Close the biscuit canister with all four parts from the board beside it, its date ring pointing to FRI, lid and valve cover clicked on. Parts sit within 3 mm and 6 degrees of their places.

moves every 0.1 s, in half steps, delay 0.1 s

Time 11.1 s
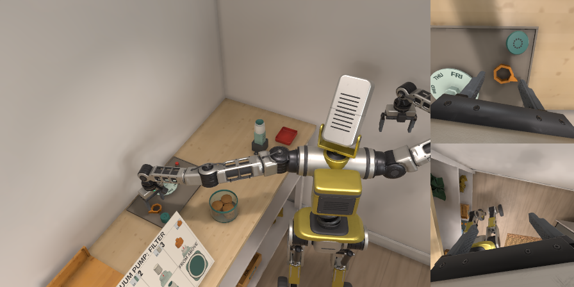C544 R668816579500600500599500485110e707765519 L392873541500600500436500423072e462810525

L497498501500432500500
L497500501500450500500
L497500501500468500500
L498500499500484500500
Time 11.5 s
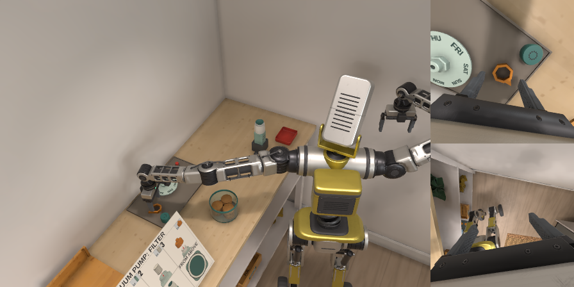C544 R668816579500600500599500485110e707765519 L391873541500600500484500401072e462810528

L500500500
hold
hold
hold
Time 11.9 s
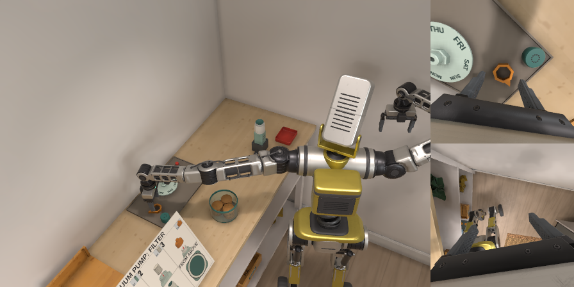C544 R668816579500600500599500485110e707765519 L391873541500600500488500401072e462810528

hold
hold
L501500498
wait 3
L500510500
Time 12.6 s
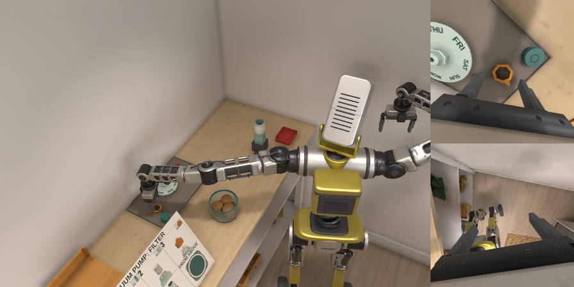C544 R668816579500600500599500485110e707765519 L391873541500600500488500401072e462810528

L498522499
L498534499500498500500
L500540500
L501534498
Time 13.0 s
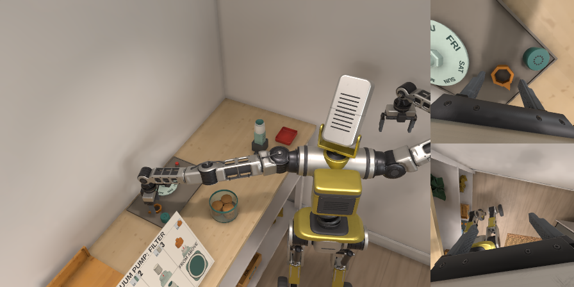C544 R668816579500600500599500485110e707765519 L391878541500600500489500401072e462812530

L499522497
L498510499
hold
hold
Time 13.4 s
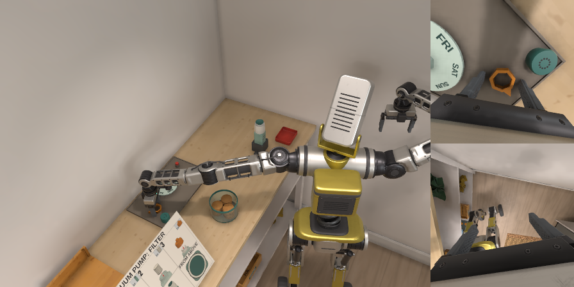C544 R668816579500600500599500485110e707765519 L391882540500600500489500401072e462816533

L500500500500498500460
L500500500500498500460
L500500500500500500460
L500500500500500500490
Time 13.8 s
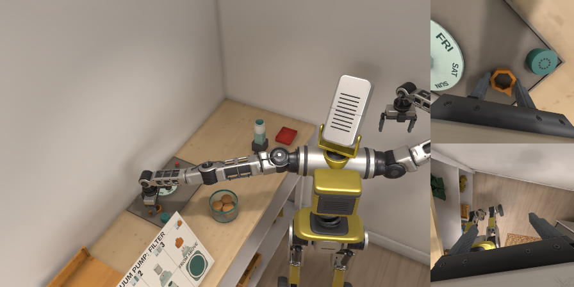C544 R668816579500600500599500485110e707765519 L391882540500600500490500401049e462816533

L500498500500500500490
L500486500500500500490
L501472503500498500500
L503452509500488500500
L504440520500472500500
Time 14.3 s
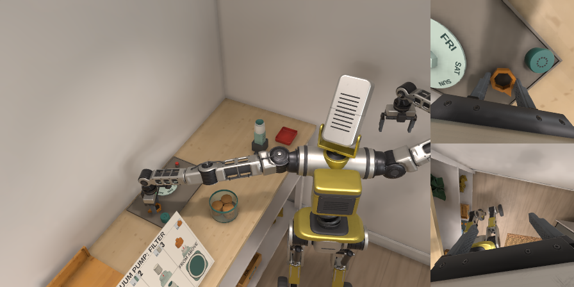C544 R668816579500600500599500485110e707765519 L391878541500600500491500400049e462811529

L506456538500450500500
L510482552500432500500e501494504
L512496561500422500500
L512498561502418501500
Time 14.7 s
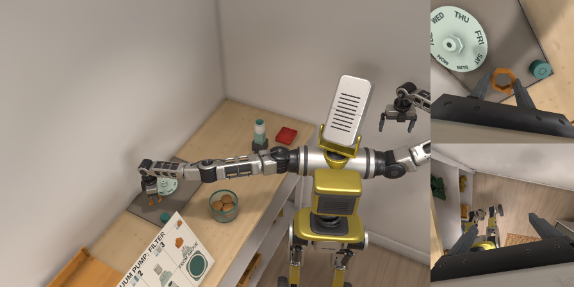C544 R668816579500600500599500485110e707764519 L393870550500600499531499405049e461808530

L512500561502418501500
L512500561500416500500
L511500563501416498500
L510500558500418500500
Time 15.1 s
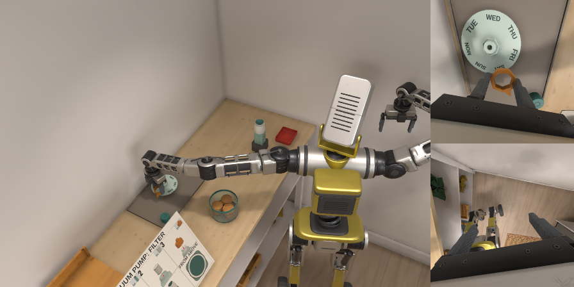C544 R668816579500600500599500485110e707764519 L395870563500600500580500441049e461807536

L510500552500426500500
L510500547500436500500
L505500535500454500500
L503500522500470500500
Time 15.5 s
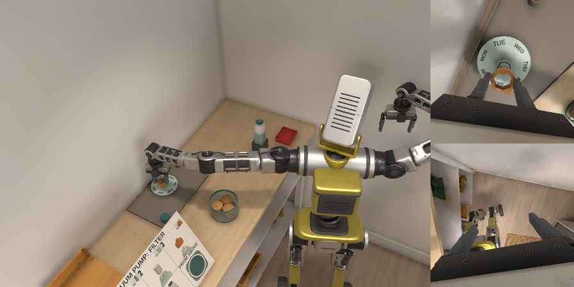C544 R668816579500600500599500485110e707764519 L397870573500600500599500484049e461807541

L501500509500484500500
L501500503
hold
hold
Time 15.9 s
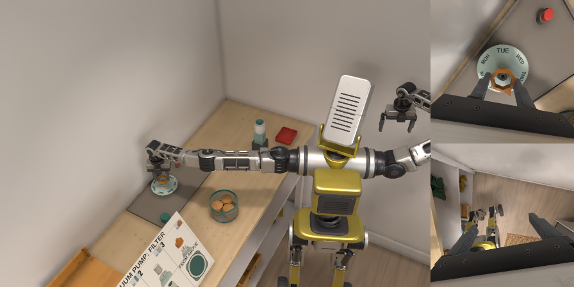C544 R668816579500600500599500485110e707764519 L397870576500600500600500498049e461807543

hold
L500510500500498500500
L500522500
L499528502
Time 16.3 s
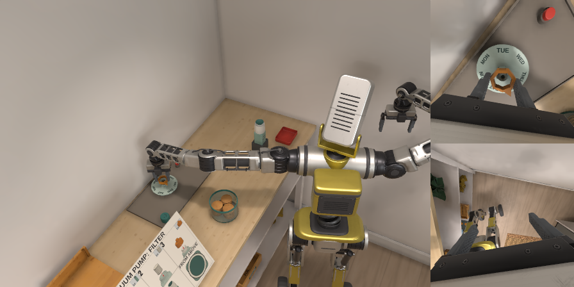C544 R668816579500600500599500485110e707764519 L397873576500600500600500499049e461807544

L500530500
L500528500
L500522500
L500514500
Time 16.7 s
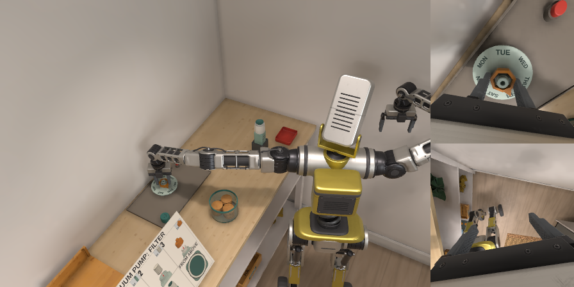C544 R668816579500600500599500485110e707764519 L398878576500600500600500499049e462808546

hold
hold
hold
L500502500500500500513
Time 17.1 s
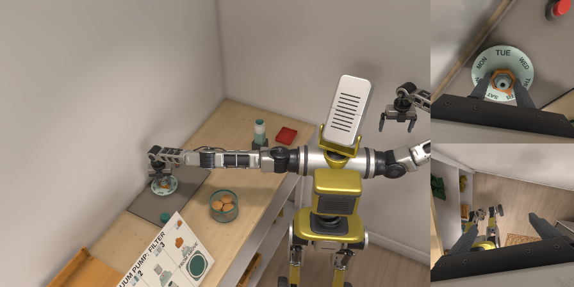C544 R668816579500600500599500485110e707764519 L398879576500600500600500499049e462808547

hold
hold
hold
L500492500
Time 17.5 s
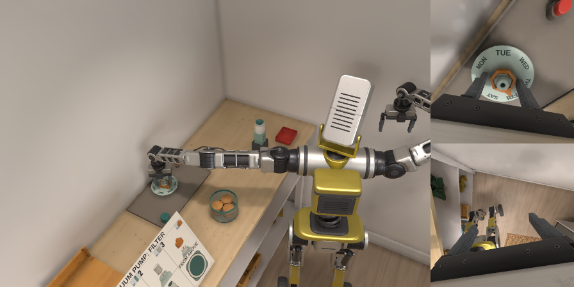C544 R668816579500600500599500485110e707765519 L398879576500600500600500499062e462808547

L499478502
L502466507503500499500
L507460517504498499500e499498478
L516466535506498500500e501502479
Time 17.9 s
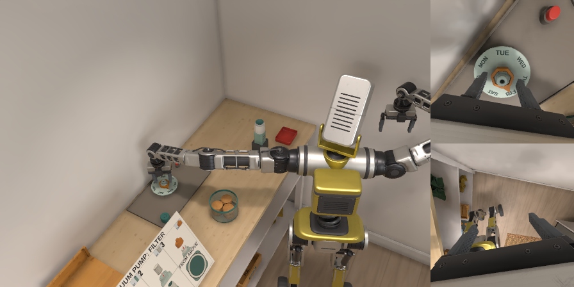C544 R668816579500600500599500485110e707764519 L398874577500600501600500499062e461808545

L525482557510498501500
L533496578513498500500
L538502590515498501500
L541504594517498499500
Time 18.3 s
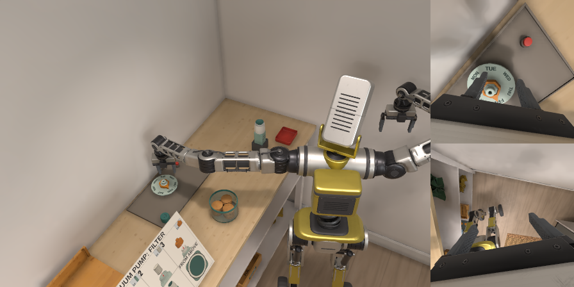C544 R668816579500600500599500485110e707765519 L405871593500600510600500501062e461808543

L539502585515496499500
L531500567513498500500
L518500546508498501500
L511502525
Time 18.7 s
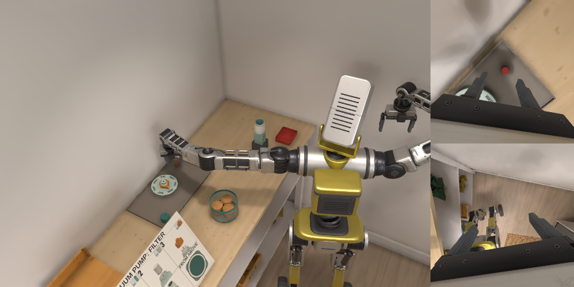C544 R668816579500600500599500485110e707765519 L411871607499598519600500502062e461808545

L505502510503500499500
hold
hold
hold
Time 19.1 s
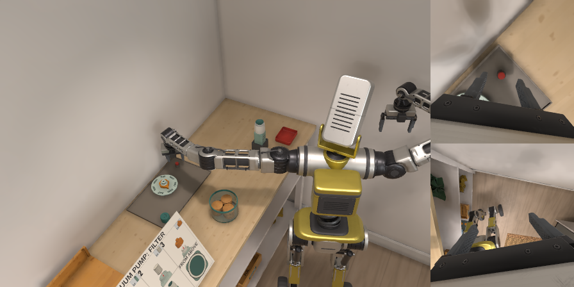C544 R668816579500600500599500485110e707765519 L412871609500598520600499503062e462808546

hold
L500514500500500500478
L500528500
L499534502
L499532502
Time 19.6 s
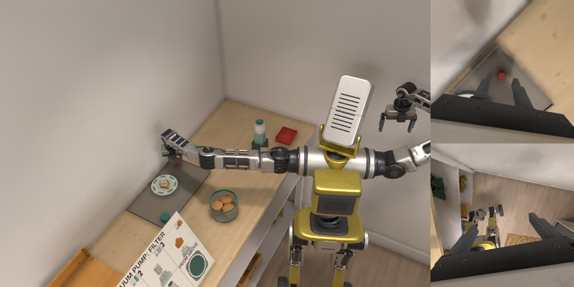C544 R668816579500600500599500485110e707765519 L412874609500598520600499503040e462808547

L500520500
hold
hold
hold
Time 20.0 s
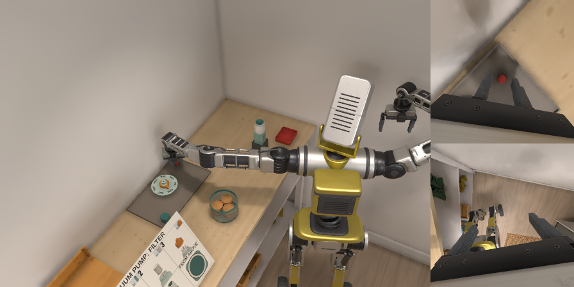C544 R668816579500600500599500485110e707765519 L412878609500598520600499503040e462808549

hold
L499500502500500500460
hold
L500500500
hold
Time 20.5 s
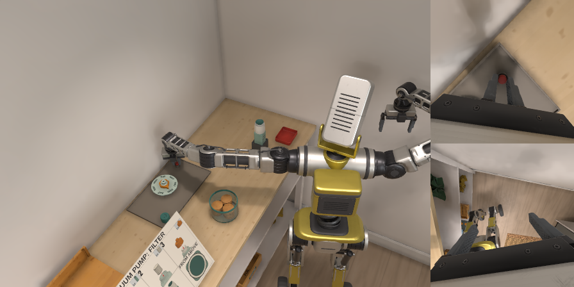C544 R668816579500600500599500485110e707765519 L412878609500598520600499503016e462808549

L500492500
L500476500
L497460495
L494446485500498500500
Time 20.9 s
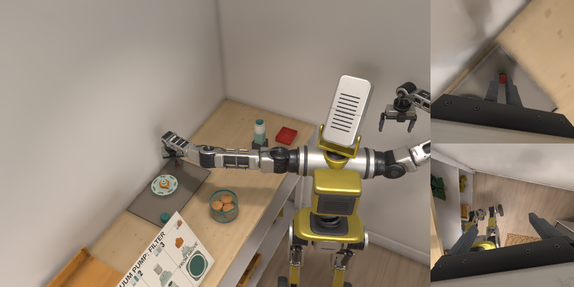C544 R668816579500600500599500485110e707765519 L412876609500598520600500503015e462808548

L488452467500494500500
L477474442500490500500e498504455
L468492424500486500500e500510449
L462498410500484500500
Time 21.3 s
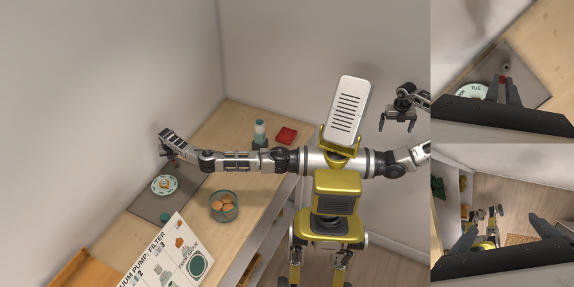C544 R668816579500600500599500485110e707765519 L409867602499598520600500507015e461807541

L462500405500484500500
L464500410500486500500
L471500429498488499500
L480500453498492499500
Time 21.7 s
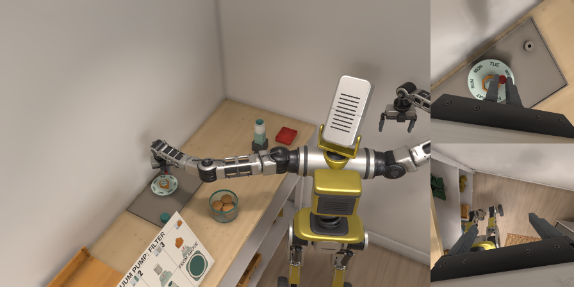C544 R668816579500600500599500485110e707765519 L401867583497598520598500518015e461808530

L487500475499494502500
hold
L499500497500500500500
hold
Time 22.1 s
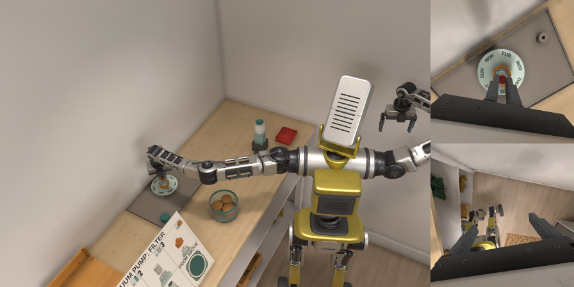C544 R668816579500600500599500485110e707765519 L398867576495598519597500523015e462808527

hold
hold
L502512501
L502524501
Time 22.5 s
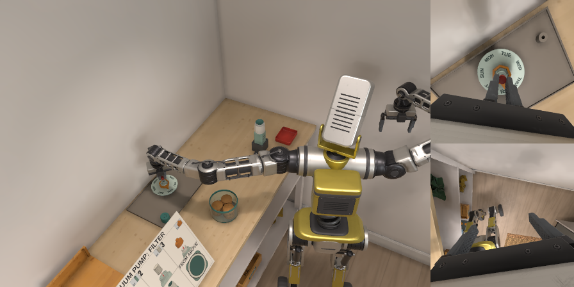C544 R668816579500600500599500485110e707765519 L398867576496598519597500523015e462808527

L500528500e502514501
L500524500
L500514500
hold
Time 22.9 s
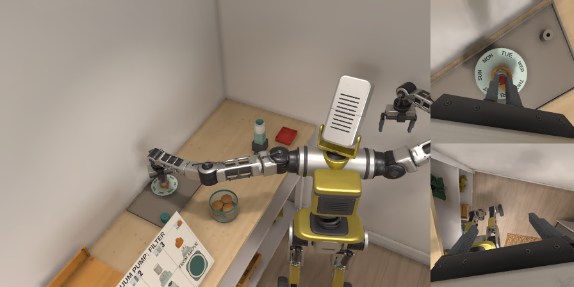C544 R668816579500600500599500485110e707765519 L398872576496598519597500522015e462810528

hold
hold
L497502501500500500540
L500502500500500500540
L500502500500500500539
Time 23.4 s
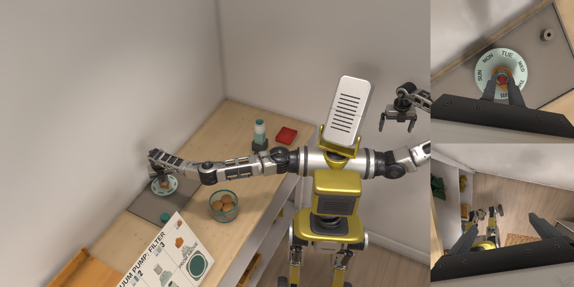C544 R668816579500600500599500485110e707765519 L398873576496598519597500522039e462810528

hold
hold
hold
L501494498
L501482496500504500500
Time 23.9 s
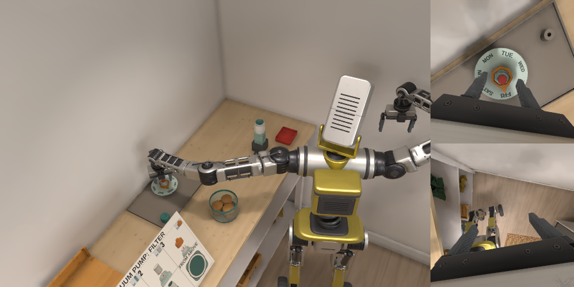C544 R668816579500600500599500485110e707765519 L398872576496598519597500522062e462810528

L502478480498514499500
L505484460494528498500
L508492437492542499500
L511500417491556501500
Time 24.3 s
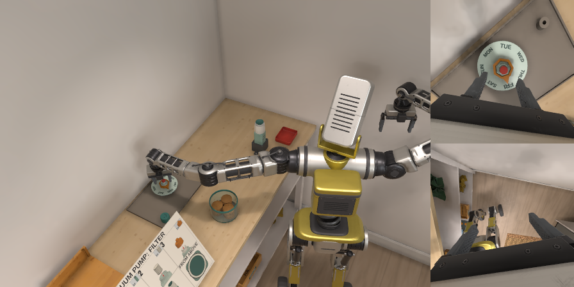C544 R668816579500600500599500485110e707765519 L399869570499599517600500508062e462809526

L512504405491564501500e509502453
L512506401489568503500e514504450
L512506401488568504500
L512506399490570505500
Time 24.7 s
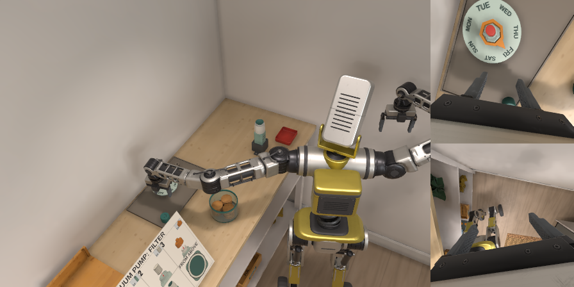C544 R668816579500600500599500485110e707765519 L401870549503600509592500461062e464809516

L509506404490566505500
L507504416492558506500
L505502434494546504500
L504502455497532503500
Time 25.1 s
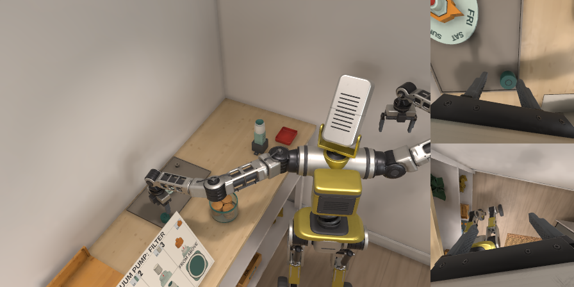C544 R668816579500600500599500485110e707765519 L403871528501600501563500422062e469807502

L502502475499518504500
L501502490499506502500
L501500498
hold
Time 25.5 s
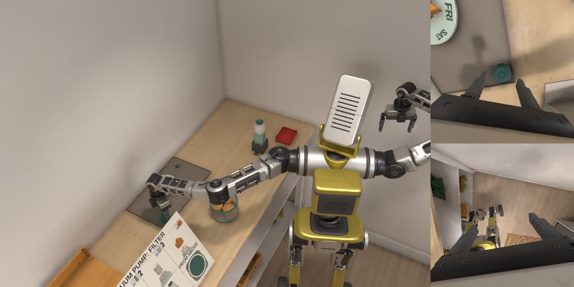C544 R668816579500600500599500485110e707765519 L404871525500600500556500417062e471807500

hold
hold
L500510500e500510500
L500524500e497520503
L498538499
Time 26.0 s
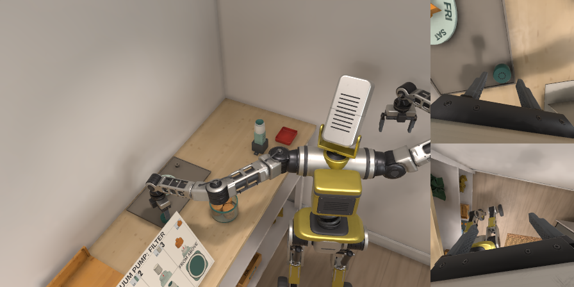C544 R668816579500600500599500485110e707765519 L404872525500600500556500417062e471808500

L497544501
L498540499
L500526500
L501512498
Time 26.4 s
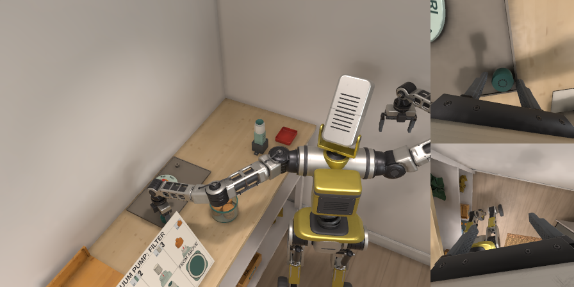C544 R668816579500600500599500485110e707765519 L403881525500600500556500417062e470812502

L500504500
hold
L500500500
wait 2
L500500500500500500460
L500500500500500500460
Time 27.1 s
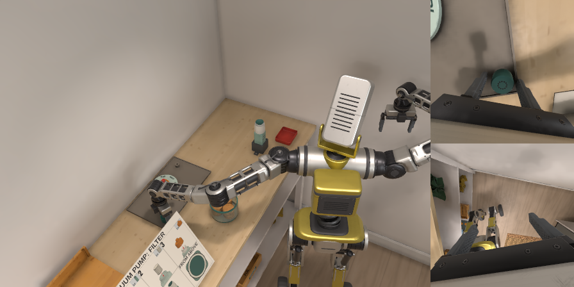C544 R668816579500600500599500485110e707765519 L403882525500600500556500417062e470813502

L500500500500500500460
L500500500500500500490
L500490500500500500490
L500476500500500500490
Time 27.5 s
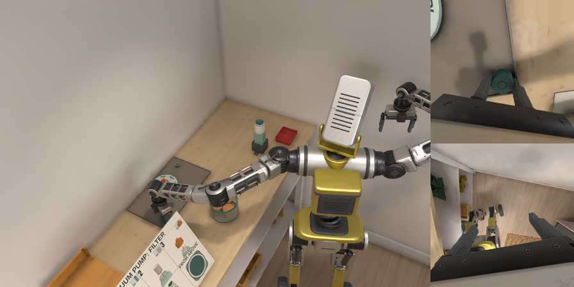C544 R668816579500600500599500485110e707765519 L403882525500600500556500417042e470813502

L501456504
L499436515
L496438539
L492460569e482486536
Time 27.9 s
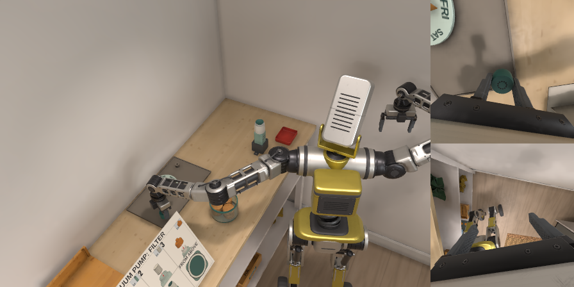C544 R668816579500600500599500485110e707765519 L403873526500600500556500417042e470808501

L491482592e474500553
L489496604e474504567
L489500610e472502577
L488500612e477502587
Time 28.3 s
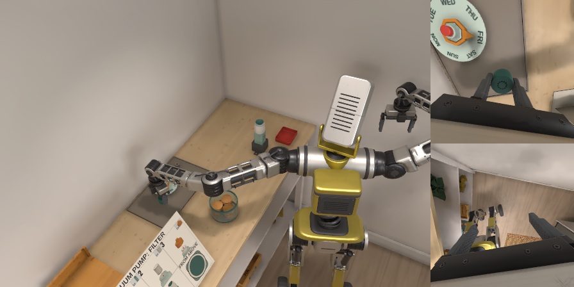C544 R668816579500600500599500485110e707765519 L401867544500600500556500417042e465807512

L489500608e480504592
L491500598
L493500580
L494500555
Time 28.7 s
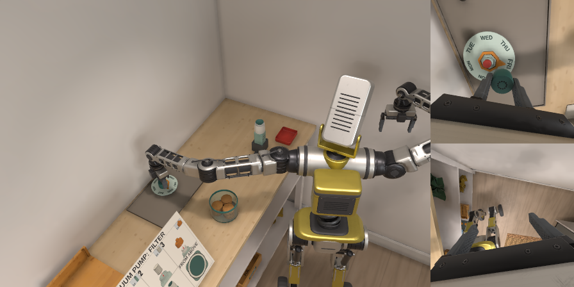C544 R668816579500600500599500485110e707765519 L399867567500600500556500417042e461807531

L496500530
hold
hold
hold
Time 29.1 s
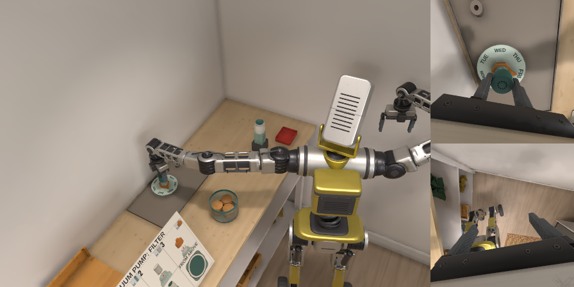C544 R668816579500600500599500485110e707765519 L398867575500600500556500417042e461807540

L500500500
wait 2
L497514501
L496528505
L498538506
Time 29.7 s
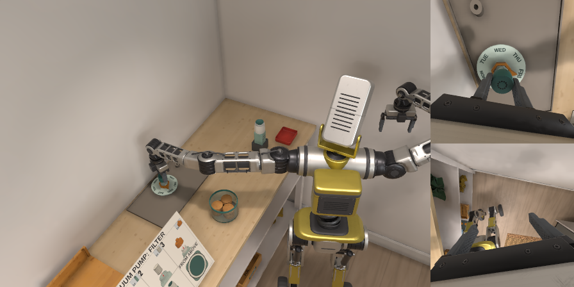C544 R668816579500600500599500485110e707765519 L398868575500600500557500418042e461807540

L499542502
L500536500
L500526500
L500528500
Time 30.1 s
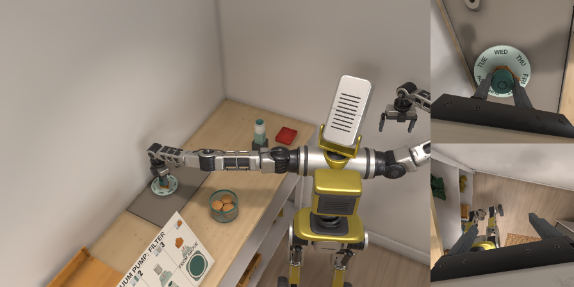C544 R668816579500600500599500485110e707765519 L398875576500600500557501418042e461808544

hold
hold
hold
L500514500
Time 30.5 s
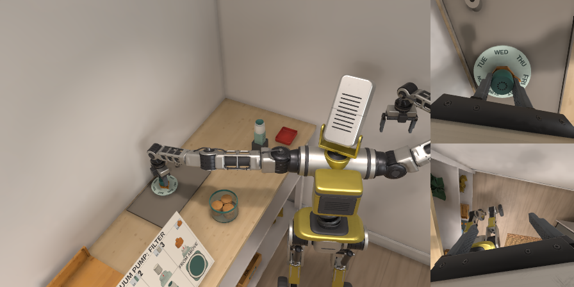C544 R669817579499600500599501485110e707765519 L398875576500600500557501418042e461808545

L500504500
L500490500
L502474501
L503468499
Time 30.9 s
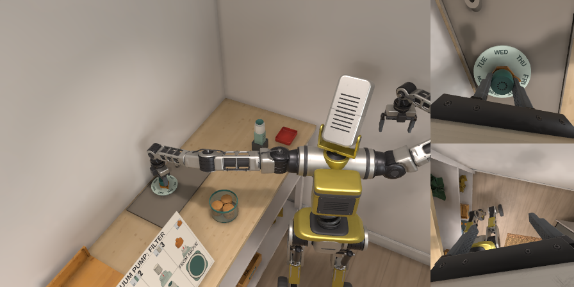C544 R668816579500600500599500485110e707765519 L398875576500600500556500417042e461808543

L501476498
L498488499
hold
hold
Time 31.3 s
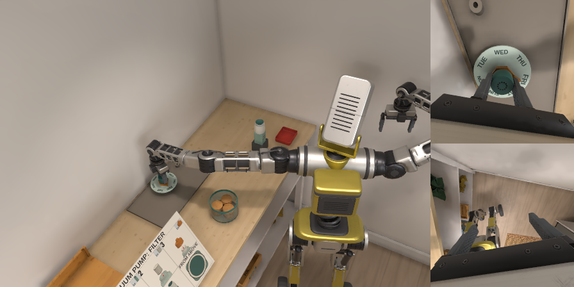C544 R668816579500600500599500485110e707765519 L398870576500600500556500417042e461807542

hold
hold
L512492502
L525480506
L542466507e499498445
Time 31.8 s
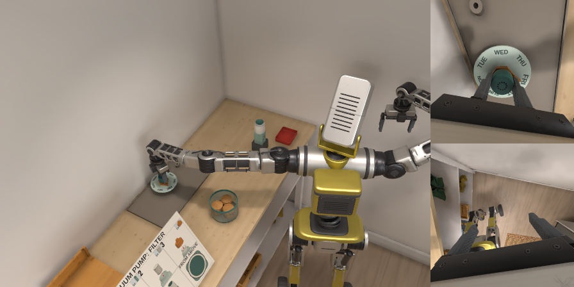C544 R668816579500600500599500485110e707765519 L399869576500600500556500417042e461807540

L555454512e500498441
L569448514500502500500e505498441
L583448517e505498447
L590456519
